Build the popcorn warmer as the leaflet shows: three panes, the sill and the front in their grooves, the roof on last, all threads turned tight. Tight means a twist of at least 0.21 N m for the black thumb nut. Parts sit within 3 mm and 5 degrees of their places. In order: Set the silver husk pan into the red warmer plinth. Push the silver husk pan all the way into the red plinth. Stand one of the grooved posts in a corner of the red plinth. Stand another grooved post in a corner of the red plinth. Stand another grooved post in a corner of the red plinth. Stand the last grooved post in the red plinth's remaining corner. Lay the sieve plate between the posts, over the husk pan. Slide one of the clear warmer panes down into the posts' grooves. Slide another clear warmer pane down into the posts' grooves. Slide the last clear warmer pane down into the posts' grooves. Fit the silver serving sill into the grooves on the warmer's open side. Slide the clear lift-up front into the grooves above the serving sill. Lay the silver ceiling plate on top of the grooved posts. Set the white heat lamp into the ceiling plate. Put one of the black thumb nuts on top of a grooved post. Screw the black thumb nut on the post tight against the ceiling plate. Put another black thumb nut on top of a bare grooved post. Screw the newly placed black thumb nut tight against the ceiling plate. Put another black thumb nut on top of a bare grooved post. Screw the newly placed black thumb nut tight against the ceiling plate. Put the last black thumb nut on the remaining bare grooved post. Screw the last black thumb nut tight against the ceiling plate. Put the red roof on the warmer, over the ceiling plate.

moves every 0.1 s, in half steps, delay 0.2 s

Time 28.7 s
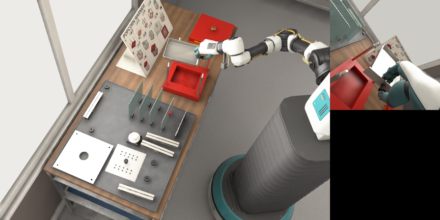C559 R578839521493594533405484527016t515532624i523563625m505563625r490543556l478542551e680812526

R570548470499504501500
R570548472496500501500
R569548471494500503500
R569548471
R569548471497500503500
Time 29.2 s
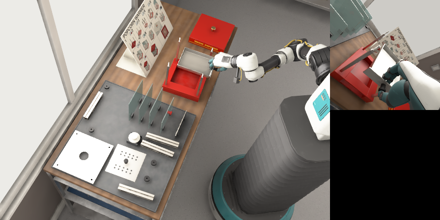C559 R597851513494595532407483532016t515531624i523563625m505563625r490543556l478542551e698814522

R569546471496498504500
R569548471494498503500
R567548472494500503500
R569550474494500503500t504530488i499485494m500483491
R567546472
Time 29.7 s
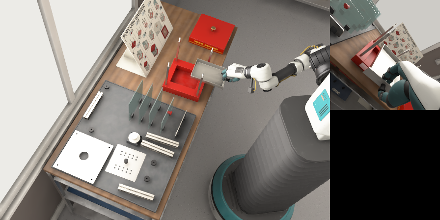C559 R615864506491596528407482532017t515531624i523562625m505562625r490543556l478542551e720816509

R567548472496498501500
R559548475494500503500
R547544480
R529542487497500503500
R512540492
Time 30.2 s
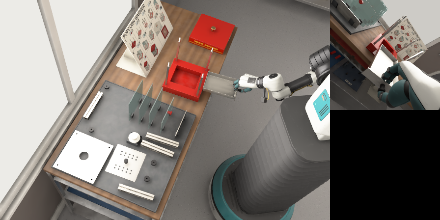C559 R632878500489597523407482533017t515531624i525562625m506562625r490543556l478542551e736814495

R497534497
R492528500
R490518501
R494510500
hold
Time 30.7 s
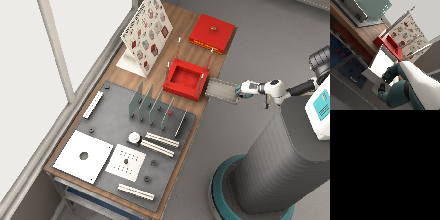C559 R635888499489597522407482533017t515531625i525562625m506562625r490543556l478542551e736816491

hold
R497496497
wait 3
R497496497
R496496498
R494498500
hold
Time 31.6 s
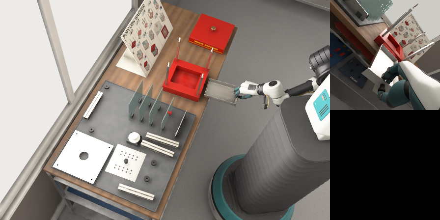C559 R634889499489597522407482533017t515531625i525562625m506562625r490543556l478542551e735817491

R497496497
hold
Rt505530488
R497498497501500501500
R494498500
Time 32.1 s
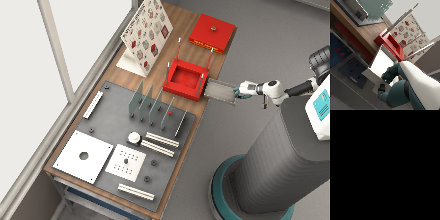C559 R634889500489597522407482533017t515531625i525562625m506562625r490543556l478542551e735817491

R490498501501502504500
R489498502501504504500
R489498502501504504500
R489498502
R487496501
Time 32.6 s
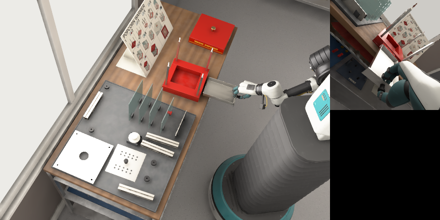C559 R632889501487596523408480535017t516531625i525562625m506562625r490543556l478542551e734818491

R487496501
R487496501
R490496501
R490496501
R490496501
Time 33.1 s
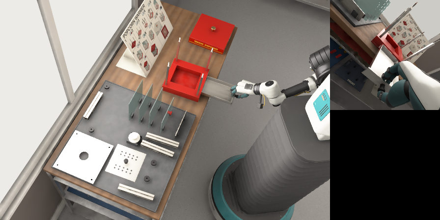C559 R629889502487596523409479535017t516531625i525562625m506562625r490543556l478542551e732820492

R490496501
hold
R497496497
hold
hold
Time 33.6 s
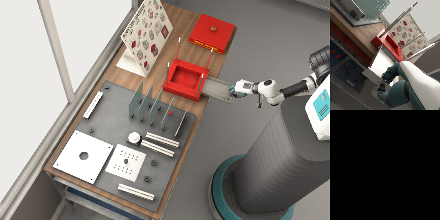C559 R628889502487596523409479535017t516531625i525562625m506562625r490543556l478542551e731820492

R486498502
R471498508
R454496513
R444496517
R439496519
R440498521
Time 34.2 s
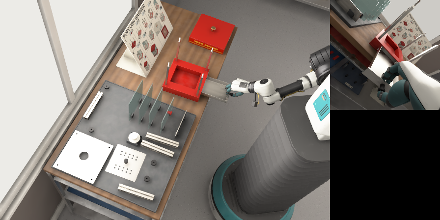C559 R620890505487596523409479535017t516531625i525562625m506562625r490543556l478542551e724824495

R443496518
R449498515500500500500t504524491i497489496m499487493
R464496509t501508498i499496499m500495498
R483496502t500499500i500501500m500501500
R494496500t500497500i501503500m500503500
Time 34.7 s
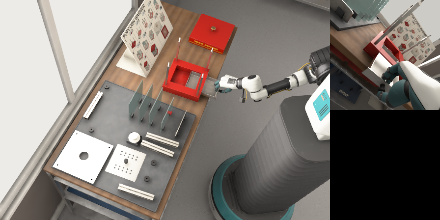C559 R606890510487597523408480535017t516530625i524562625m506563625r490543556l478542551e712829497

R499498499500500503500t500496500i501505500m500505500
R499496499500500506500t500484499i501516500m500516500r500499502l501498502
R497494500500500511500t500484499i499515500r500498506l500499503
R494490503499496523500t500489500i499510500m500510500r500499504l501498506
R494486503500494533500t499497500r500499503
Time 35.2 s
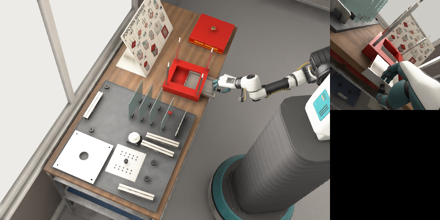C559 R606889510483596523409476535045t516516624i525576625m507577625r490542559l478540553e713828498

R500486500499494534500t500501500r500500502l500500503
R503488497498494532500i499500500l500500502
R500492497498494530500t500501500r500500502l500500502
R490494501498494524500r500500502
R473494506497496517500r500500502
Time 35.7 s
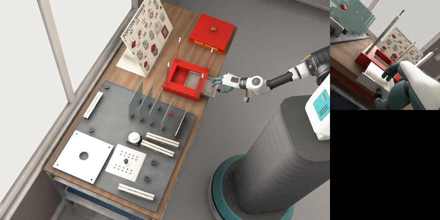C559 R605886511456587521418451530051t515514624i524579625m507579625r490541563l478540558e715821507

R459494512r500500502
R450496514
R449496515r500499501
R453496514
R464496512
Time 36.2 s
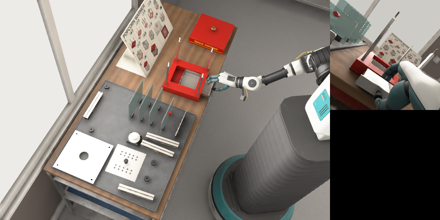C559 R595886514449584519421446530051t515514624i523579625m507579625r490541566l478539559e708823509

R479496506t500501500
R490496501
hold
hold
hold
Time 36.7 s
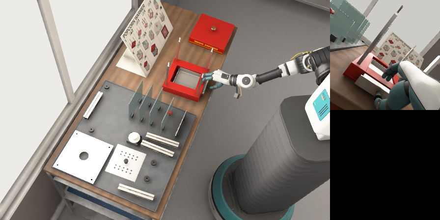C559 R590886516449584519421446530051t515514624i523579625m507579625r490540566l478539559e704824509

R496498498
R492498500t499502500
R489498500503500500500
R489496500
R489496502t500501500
R489496502
R490498501
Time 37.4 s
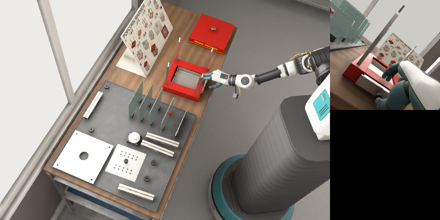C559 R588886517449584520421445529050t514515624i523579625m507579625r490540566l478539559e702825509

R492496500t501500500
R493496498
hold
hold
Rt501503500
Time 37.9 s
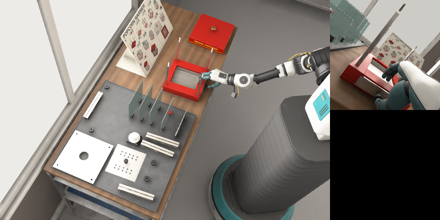C559 R586885517449584520421446529052t514513624i523579625m507579625r490540566l478539559e701826508

R503494497
R510488493
R520476489t501503500
R526460487t500506500i500495500m500495500
R524434488t500505500
R517412489500502500500i500495500m500495500
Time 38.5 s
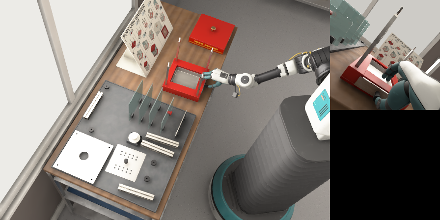C559 R589882516449584520421446529049t515515624i523579625m507579625r490540566l478539559e705823511

R500392486503506497500t500507499i500497499m500497499
R484384480507512493500t500499500i500499500m500499500
R468394472512518489500t500508499i500496500m500496499r500500499l500500499
R461408468515522486500t500498501i500500501m500500501r500500501l500500501
R459416465515522483500
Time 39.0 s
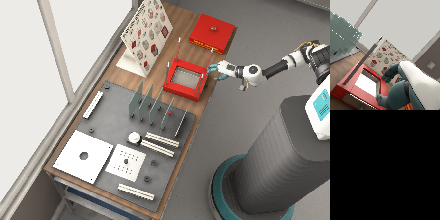C559 R590857513453585525422447532037t515522624i523573625m507573625r490540566l478539559e706817516

R453418462512518478500r500500501
R447424462508514471500t500498500
R442432459503508462500
R440442457497500456500
R442454459491488453500
